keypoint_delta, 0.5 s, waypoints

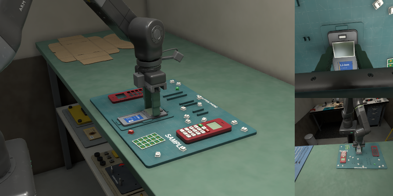R -17 475 1000, 0 100 0, 42 0 -91, 43. Base. Camera 507, -3 40 91, 100 6 0

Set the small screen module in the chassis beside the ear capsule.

R500504500502501496498501504 B500500500
